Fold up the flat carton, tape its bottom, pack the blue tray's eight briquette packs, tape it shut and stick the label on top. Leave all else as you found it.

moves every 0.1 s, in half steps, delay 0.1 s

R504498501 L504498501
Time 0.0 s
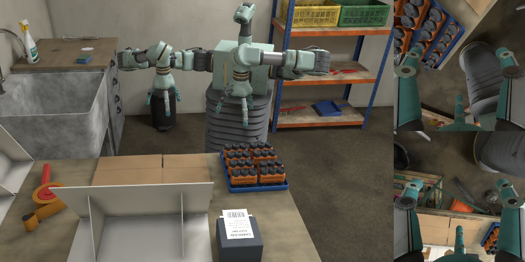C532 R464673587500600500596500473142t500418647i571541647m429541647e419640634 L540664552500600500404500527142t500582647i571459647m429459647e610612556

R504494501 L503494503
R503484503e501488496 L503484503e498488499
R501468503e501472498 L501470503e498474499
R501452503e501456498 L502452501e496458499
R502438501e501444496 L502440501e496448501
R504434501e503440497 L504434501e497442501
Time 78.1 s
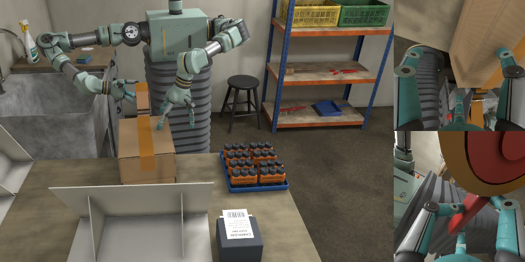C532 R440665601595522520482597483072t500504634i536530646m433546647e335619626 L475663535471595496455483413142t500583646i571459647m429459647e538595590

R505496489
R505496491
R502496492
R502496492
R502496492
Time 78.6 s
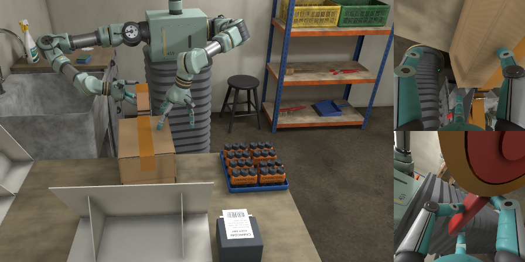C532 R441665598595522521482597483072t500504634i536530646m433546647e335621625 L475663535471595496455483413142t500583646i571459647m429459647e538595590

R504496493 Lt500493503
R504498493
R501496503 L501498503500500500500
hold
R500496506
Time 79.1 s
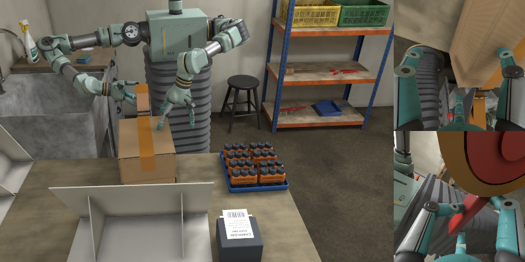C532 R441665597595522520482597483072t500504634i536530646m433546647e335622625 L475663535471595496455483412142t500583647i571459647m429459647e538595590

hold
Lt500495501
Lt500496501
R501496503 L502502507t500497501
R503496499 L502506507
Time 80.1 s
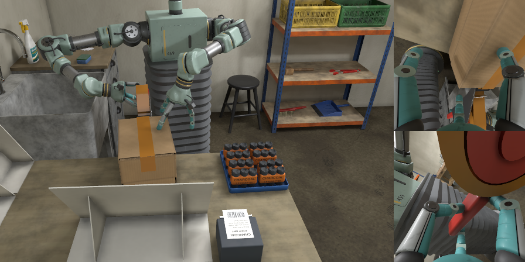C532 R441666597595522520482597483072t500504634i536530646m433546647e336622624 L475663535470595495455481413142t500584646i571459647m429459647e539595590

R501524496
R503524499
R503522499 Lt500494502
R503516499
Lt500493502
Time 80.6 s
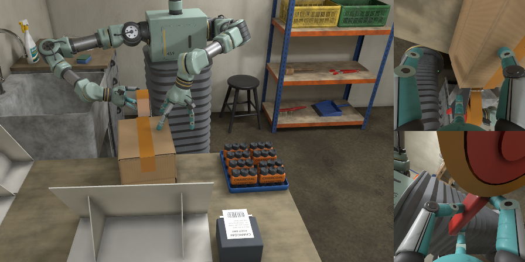C532 R441672596595522521482597483072t500504634i536530646m433547647e336626623 L475664535470595495455481413142t500584646i571459647m429459647e538595590

Lt500493503
Lt500492503
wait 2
R500490508500500500500 Lt500491503
R497482516502500501500
R495470530505500504500
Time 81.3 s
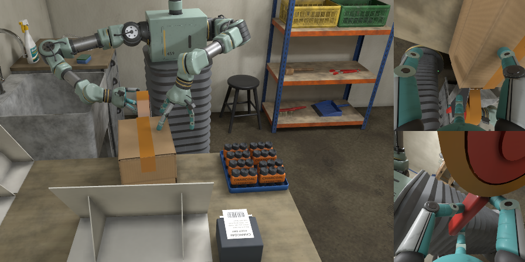C532 R441672596595522520482597483072t500504634i536530646m433546647e336626623 L475664534470595495455481413142t500584646i571459647m429459647e538595590

R492458539511498505500 Lt500491503
R490436532521498507500
R490416513533498508500
R489394488547500510500 Lt500491504
R488380471555500511500
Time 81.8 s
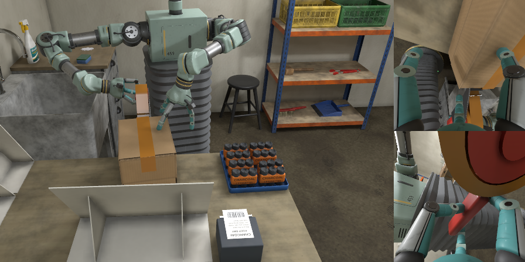C532 R439662601594522525478597498072t500504634i536530646m433546647e335618627 L475663534470595495455481413142t500583646i571459647m429459647e539595590

R487372462561500513500
R486368458563500511500
R486368458563500511500
R486368456563500511500 L501504509
R485368447560500510500 L500498508t500492502
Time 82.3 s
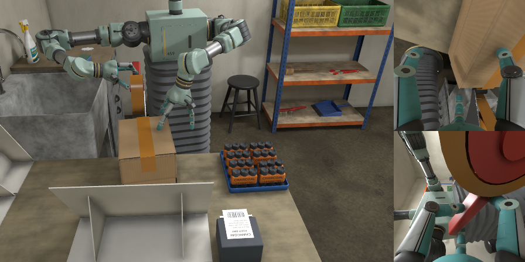C532 R436636593592518534469586540072t500504634i536530646m433546647e335615626 L475663534470595495455481413142t500582647i571459647m429459647e539595590

R484370438554500508500 L500490506508500496500
R483370428550502509500 L500478506t500493502
R480370423546502508500e541532416 L500470506508500496500
R479372418544500507500e550524407 L501464504506500495500t500498501
R481376421540500506500e555508404 L501462504506500495500t500503499
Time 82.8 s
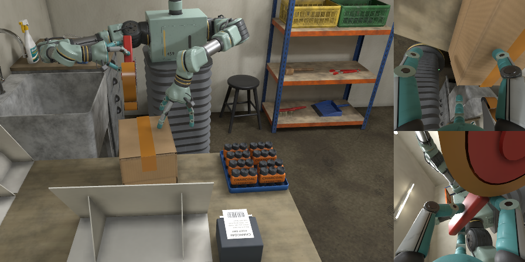C532 R432610579592511539464563569072t500504634i536530646m433546647e339622615 L475660535471596498455484412142t500576649i571459647m429459647e537593590

R485394433534500506500 L499466504t500506498
R491416449526500504500 L501474504
R494448471516500503500 L501482504503498499500
R499472489
hold
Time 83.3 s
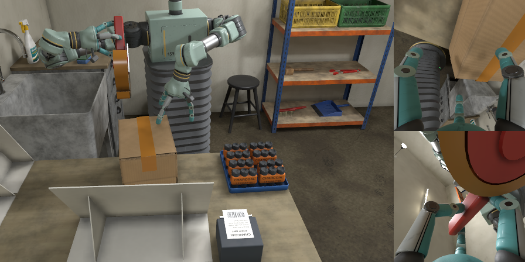C532 R429593566591505541461545580072t500504634i536530646m433546647e348622600 L474655535473596500455488412142t500581647i571459647m429459647e534590591

hold
hold
L503498503
hold
hold
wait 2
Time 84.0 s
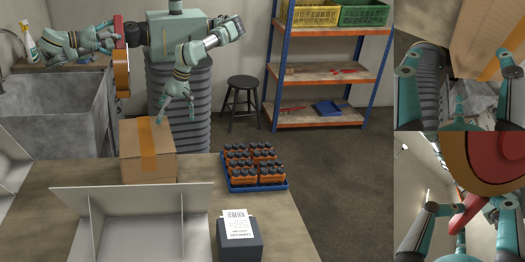C532 R429592566591505541461545581072t500504634i536530646m433546647e349622599 L474655534473596501455488411142t500582647i571459647m429459647e533590591

L503474505
R503496505500502500500 L504448508
R502502507500506500500 L517418514
R500512508498510499500 L536406526498498499500
R497528510498520499500 L569418547496496499500
R495544509498528499500 L601440565494494498500
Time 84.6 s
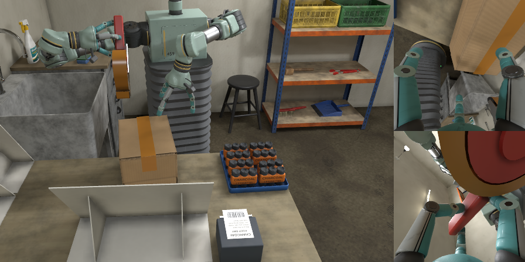C532 R428593566592505539463544582072t500504634i536530646m433546647e347622601 L476645536473596500455488411142t500582647i571459647m429459647e535584593

R495556511498536499500 L624462578494494500500
R495560511498538499500 L635472586492492500500
R492562512498540499500 L636476588494492498500
R491562510498540499500 L636478588494492498500
R491564510497540501500 L635478586494492498500
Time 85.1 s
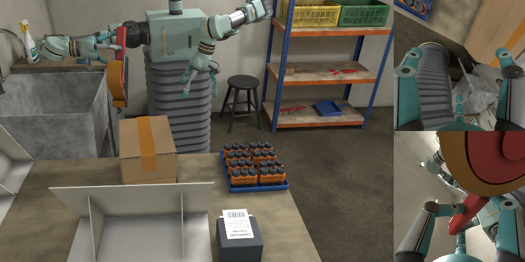C532 R427605567599504516484545588072t500504634i536530646m433546647e337618619 L499636550474596494460483410142t500582647i571459647m429459647e563573606

R491564510497540501500 L635478586494492498500e615482601
R493564510499540502500 L637478586493494496500
R493564510500542500500 L637478586495494496500
R493564510500542500500 L637478586495492496500
R493564510498540499500 L635478586494492498500
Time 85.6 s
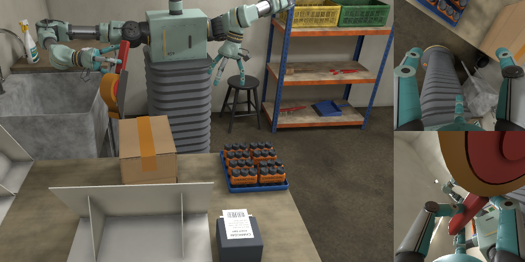C532 R425618567599503488509545589072t500504634i536530646m433546647e333605636 L527632566476596487464479409142t500582647i571459647m429459647e588570627

R493564510497540501500 L635476586494492498500
R493564510497540501500 L635478586492492498500
R493562510499540502500 L635478586492492498500e567532630
R493562510500540500500 L631480583495492496500
R495552509500534500500 L612482570495494496500
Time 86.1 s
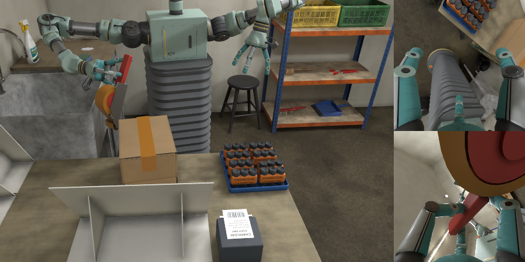C532 R423632568592503460535545582072t500504634i536530646m433546647e332603645 L555628583478596481469475408142t500582647i571459647m429459647e606575654

R496542507499526502500 L585486556
R498526506 L552490535499498497500
hold
R499502502499502502500
hold
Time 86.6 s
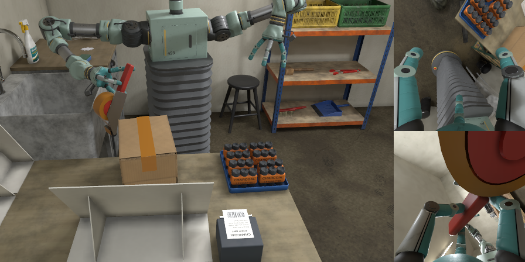C532 R422640569583503445548544576072t500504634i536530646m433546647e331608648 L571625594480595478472473408142t500582647i571459647m429459647e612581670

hold
hold
hold
hold
R499494502
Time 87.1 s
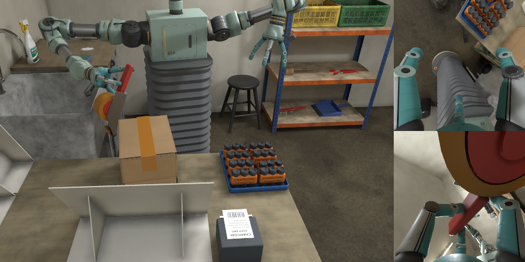C532 R422641568583503445548544575072t500504634i536530646m433546647e331608648 L571625594481596478472473408142t500582647i571459647m429459647e612581670

hold
L501498504
hold
R501496504
hold
hold
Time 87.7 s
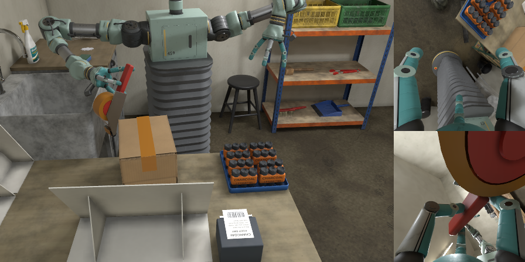C532 R422640568583503445548544575072t500504634i536530646m433546647e331607648 L571625594481596478472473408142t500582647i571459647m429459647e612581670

B503499497
B513497487
B526493473
B538490461
B545487455
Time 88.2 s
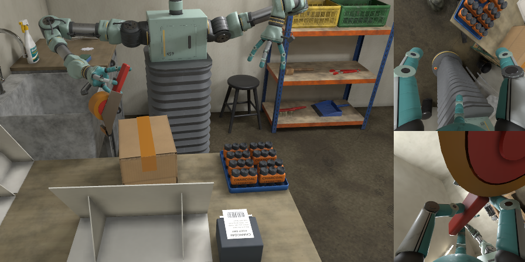C532 R417639566580503440552545572072t500504634i536530646m433546647e330608648 L567625584479595478467472410142t500582647i571459647m429459647e612581659

B547486453
B543487456
B535490464
B523494476
hold
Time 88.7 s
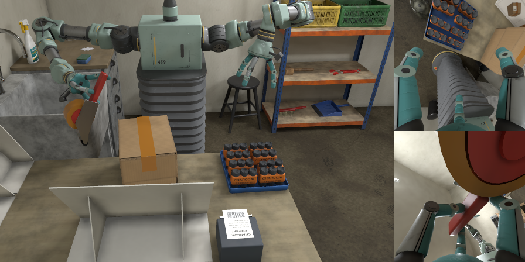C532 R398641550570503429563544564072t500504634i536530646m433546647e325607648 L549626544477596483453474415142t500582647i571459647m429459647e605581615

hold
hold
hold
hold
hold
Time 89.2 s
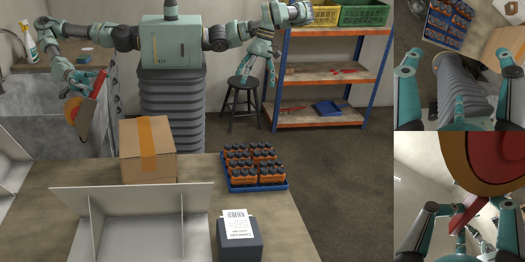C532 R398640552570503428563545563072t500504634i536530646m433546647e325607649 L549625546476596482453473416142t500582647i571459647m429459647e604581611

hold
hold
hold
hold
hold
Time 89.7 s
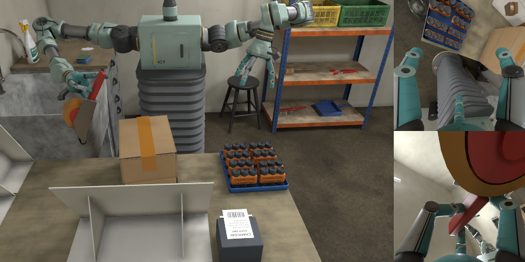C532 R397640551570503429563544564072t500504634i536530646m433546647e325607648 L549625545476596483453473416142t500582647i571459647m429459647e604581610

hold
R500500500
R500510500
R502522501
R503536490503496505500
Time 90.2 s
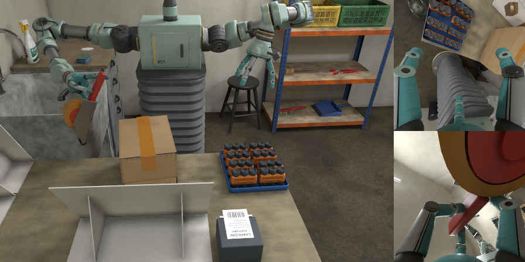C532 R397642551570503429563544564072t500504634i536530646m433546647e325608648 L549625544476596483453473416142t500582647i571459647m429459647e604581610

R503544478506488506500
R502542459511478512500
R502532446515470513500
R504522440518466516500
R506518441517464518500
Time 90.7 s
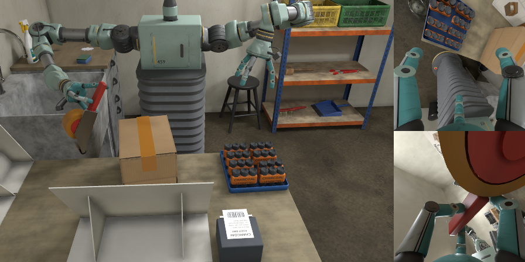C532 R398650544578511438552543574072t500504634i536530646m433546647e324610638 L549625544476596483453473416142t500582647i571459647m429459647e604581610

R507520444517464520500
R509524444518464522500
R511526443518462524500e518574403
R514528442518460529500e526572391
R515530444518458531500
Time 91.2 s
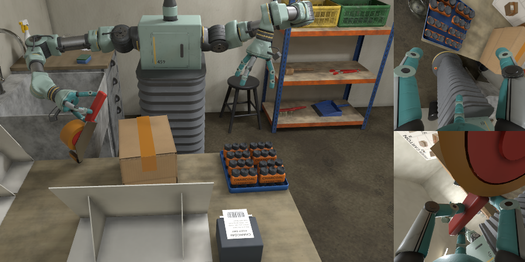C532 R400655533589528464524538589072t500504634i536530646m433546647e325620621 L549625544476596483453473416142t500582647i571459647m429459647e604581610

R519528447515458532500
R521524454513458531500
R521520460511456531500
R521518465509456532500
R520518469507454531500
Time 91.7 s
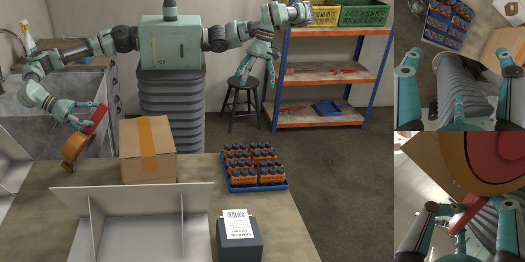C532 R404662523588548495489529595072t500504634i536530646m433546647e333630597 L549625544476596483453473416142t500582647i571459647m429459647e604581610

R518520474504456533500
R515520479503456532500
R512522483501456532500
R507524485499454531500
R504526489496454532500
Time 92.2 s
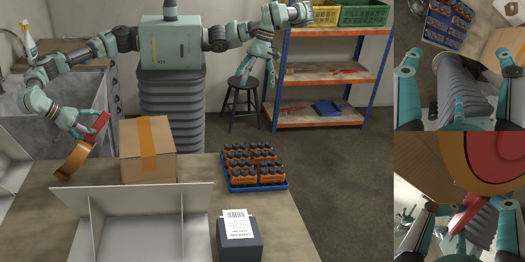C532 R406668518573565523455520587072t500503634i536530646m433546647e346628576 L549625544476596483453473416142t500582647i571459647m429459647e604581610

R498528493494454532500
R493530496492456531500
R487532496491456531500
R480534496488456532500
R472536496489454530500
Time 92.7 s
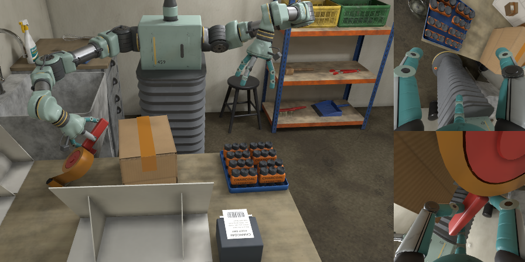C532 R405675517547579539427510567072t500503634i536530646m433546647e358622563 L549625544476596483453473416142t500582647i571459647m429459647e604581611

R465536498487454529500
R458538495483454528500
R454540494482456526500
R447542490480456525500
R443542487480456523500
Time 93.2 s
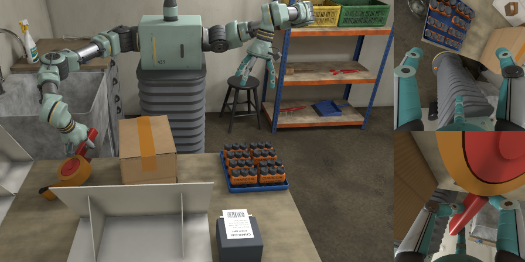C532 R396684516518589541408499540072t500503634i536530646m433546647e364618558 L549625544476596483453473416142t500582647i571459647m429459647e604581611

R438542483479458521500
R438540479480460519500
R436538476480464517500
R437536474481466515500
R441532473481468513500
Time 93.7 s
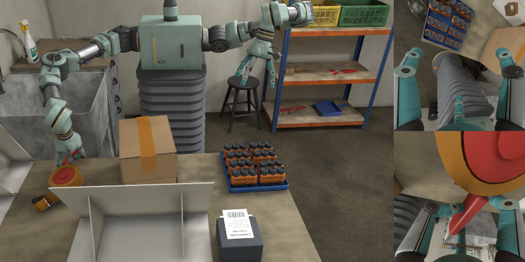C532 R383694511494595530401490513072t500503634i536529646m433547647e365618558 L549625544476596483453473416142t500582647i571459647m429459647e604581611

R446528473484472510500
R454522473485476508500
R460518473487482507500
R466514475490484505500
R466514475491486503500
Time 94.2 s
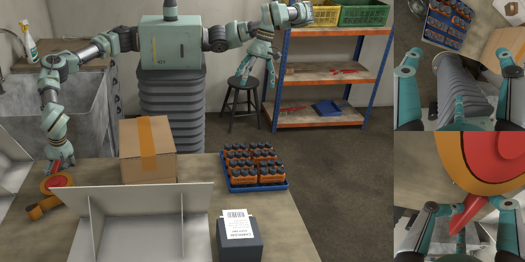C532 R373700504483597518401483497072t500503634i536529646m433547647e364621559 L549625544476596483453473416142t500582647i571459647m429459647e604581611

R468512473491486503500
R468512473491486501500
R468512473491486501500
R468512473491486501500
R468512475491486503500
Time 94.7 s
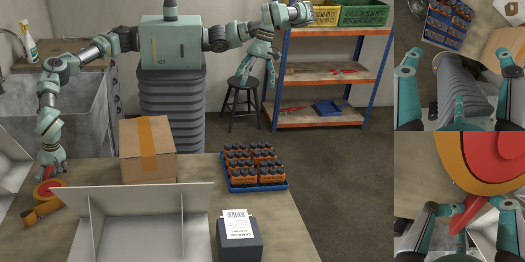C532 R366703498480597511403481488072t500503634i536529646m433547647e365623558 L549625544476596483453473416142t500582647i571459647m429459647e604581611

R468512475491486503500
R473510479493488502500
R479506485494492500500
R488504492
R492504498497498501500
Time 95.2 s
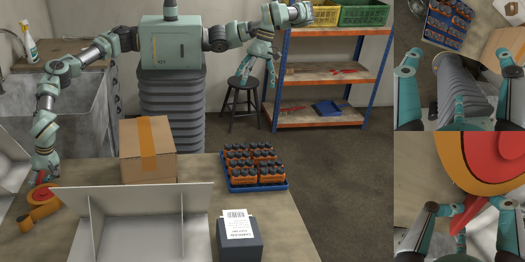C532 R360705493478597504404479481072t500503634i536529646m433548647e366625558 L549625545476596483453473416142t500582647i571459647m429459647e604581611

R496504501
hold
hold
Rt500502495
Rt500489499
Rt500490497
